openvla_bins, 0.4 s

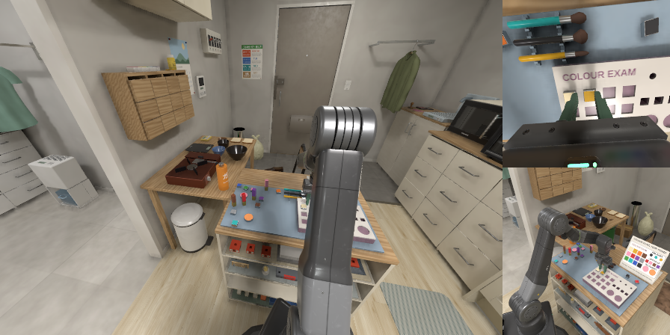R 290 169 802, 0 85 53, 98 10 -16, 31. Base. Camera 639, 0 -85 -52

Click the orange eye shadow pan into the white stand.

82 101 171 127 113 118 78 128 128 128
